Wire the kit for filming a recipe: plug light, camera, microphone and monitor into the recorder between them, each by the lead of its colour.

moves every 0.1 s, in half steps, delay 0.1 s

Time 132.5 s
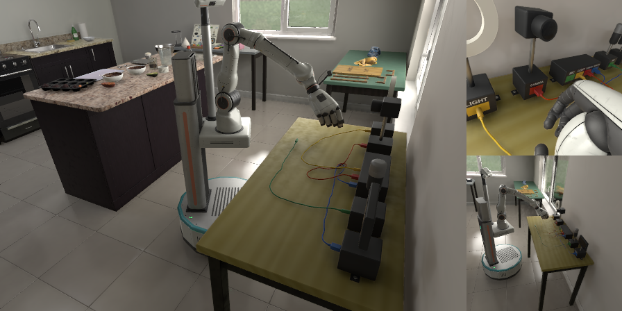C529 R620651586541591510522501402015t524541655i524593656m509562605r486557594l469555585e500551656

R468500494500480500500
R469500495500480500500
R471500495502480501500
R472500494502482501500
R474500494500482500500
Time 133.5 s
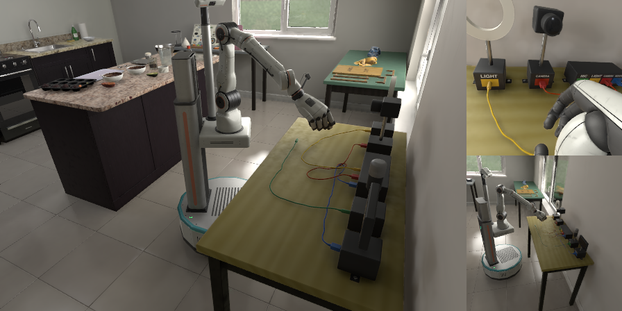C529 R603652583535591524556500417015t524541655i524593656m509562605r486557594l469555585e492551659

R452506489496468503500
R444508487496464505500
R440512487492464507500
R436516485489466510500
R435518487487466509500
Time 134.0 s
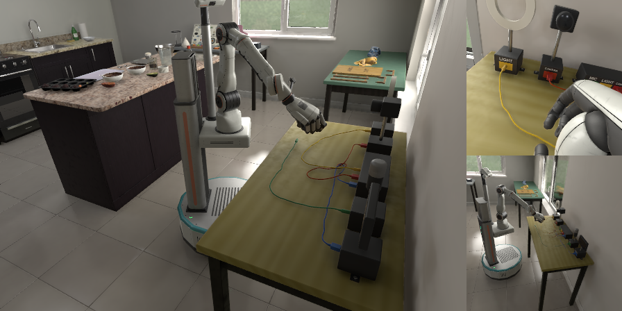C529 R586655579521594527580499440015t524541655i524593656m509562605r486557594l469555585e492551656

R436522490487468509500
R442528493489472508500
R453534496492478507500
R471534502496484505500
R487526505498490504500
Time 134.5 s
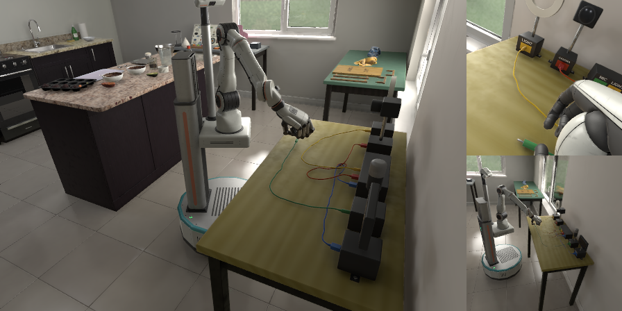C529 R572662577511597522591499459015t524541655i524593656m509562605r486557594l469555585e493551654

R496512505
hold
hold
hold
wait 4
R507512510t500505500i500495500
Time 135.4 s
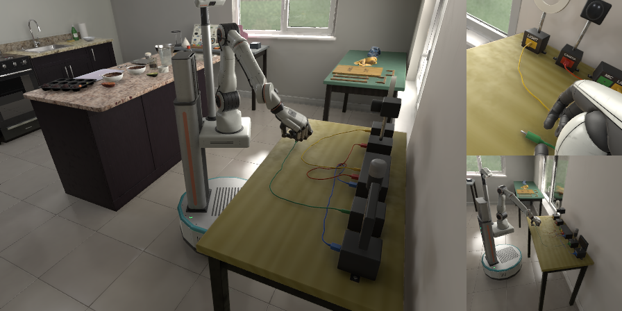C529 R571665578509597522593500462015t524541655i524593656m509562605r486557594l469555585e493551652

R512522517500502500500
R511526514t501504500
R504520506501502498500t501502500i501495500
R501514503i501495500
R499508502t500502500i501495500
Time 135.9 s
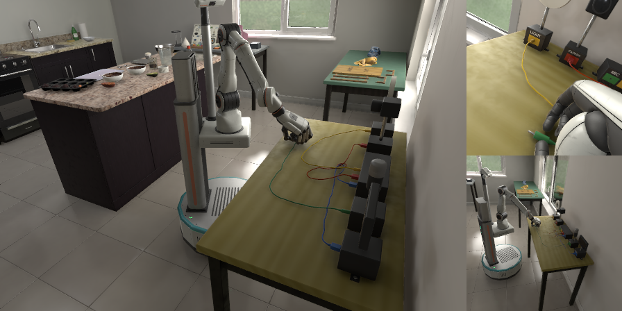C529 R573670580510597522592500461007t525546655i525587657m509562605r486557594l469555585e495551651

Rt500503500i500495500
R500502500t500503500i500495500
Rt499503500i500495500
Rt500503500i501495500
R499502502t500499500i500499500
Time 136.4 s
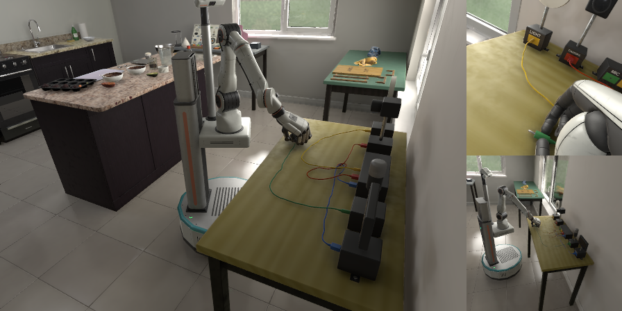C529 R573671580510597522592499461000t525550654i526580657m509562605r486557594l469555585e495551651

Rt500503499i500497498m500500499r500501499l501500499
Rt501507497i501493496m500499495r500500496l501501496
Rt501510495i502490494
Rt501509496i502491495m500500495r500500496l501501496
Rt501510496i502490495m500500495r500500496l501501496
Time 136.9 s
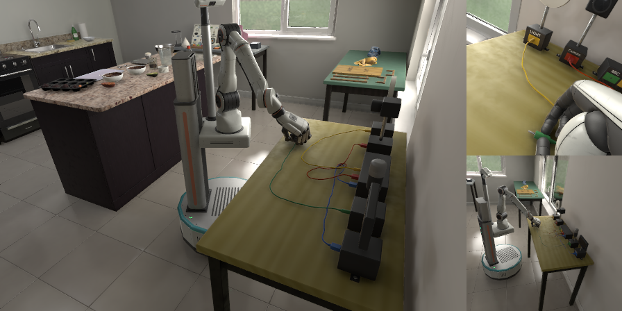C529 R573671580510597522592499461000t525551653i526578656m509561600r486557590l470556581e495552651

Rt501507498i501494498r500500496
Rt500504499i500496499m500500496r500501496l500501497
R500500500t501505498i501495498m500500496r500501496l500501497
R505494498500504500500t501507498i501493497m500500496r500501496l500501497
R514486493502508501500t501508497i502492496m500500496r500501496l500501497
